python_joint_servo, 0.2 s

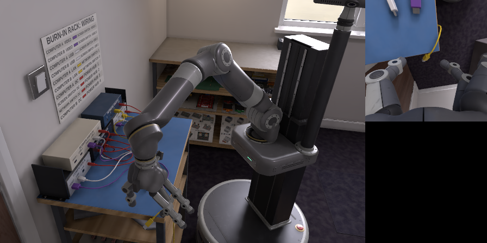R joints 2 40 38 76 -48 86 -122, 645 238 50, -2 2 -100, -69 72 3, 86, tips 0 -63 176, 30 125 157, 0 46 176, -30 125 156. Torso joints 533. Base. Camera 811 855 756, -34 -78 -52, -92 38 3
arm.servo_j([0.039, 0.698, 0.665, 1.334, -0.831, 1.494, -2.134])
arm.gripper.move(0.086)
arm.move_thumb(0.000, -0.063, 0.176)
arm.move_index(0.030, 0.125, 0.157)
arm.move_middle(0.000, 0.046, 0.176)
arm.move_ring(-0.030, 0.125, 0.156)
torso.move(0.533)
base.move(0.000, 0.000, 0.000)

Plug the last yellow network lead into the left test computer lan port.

arm.servo_j([0.046, 0.688, 0.662, 1.357, -0.804, 1.474, -2.064])
arm.gripper.move(0.065)
arm.move_thumb(0.000, -0.053, 0.176)
arm.move_index(0.030, 0.124, 0.157)
arm.move_middle(0.000, 0.033, 0.160)
